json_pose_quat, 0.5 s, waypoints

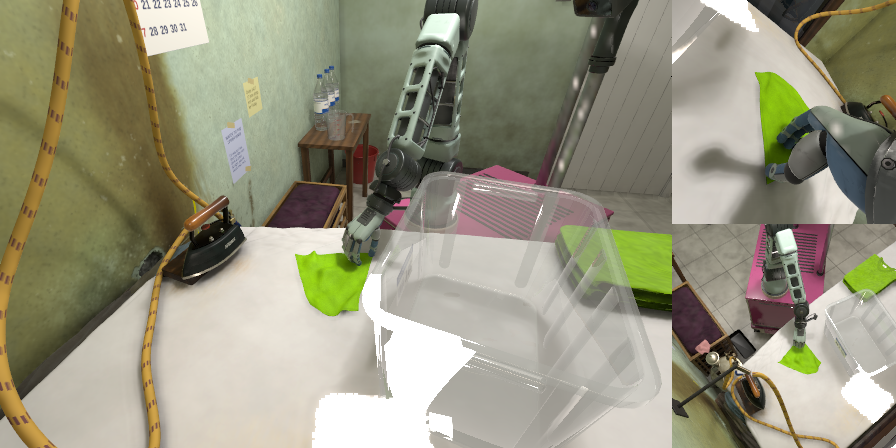R 708 142 813, 2 0 -100, 99 11 2, 30, tips 12 17 105, 18 60 105, 3 60 105, -10 60 102, -23 61 92. Camera 1065 638 1327, -41 -72 -57, -86 52 -3
{"arm": {"position": [0.708, 0.142, 0.813], "rotation": [0.006, 0.669, 0.743, 0.008], "gripper": 0.030, "thumb": [0.012, 0.017, 0.105], "index": [0.018, 0.060, 0.105], "middle": [0.003, 0.060, 0.105], "ring": [-0.010, 0.060, 0.102], "little": [-0.023, 0.061, 0.092]}}

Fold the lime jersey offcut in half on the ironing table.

{"arm": {"position": [0.715, 0.142, 0.812], "rotation": [0.007, 0.669, 0.744, 0.009], "gripper": 0.012, "thumb": [0.013, 0.018, 0.105], "index": [0.018, 0.052, 0.105], "middle": [0.003, 0.052, 0.105], "ring": [-0.010, 0.049, 0.102], "little": [-0.023, 0.052, 0.092]}}
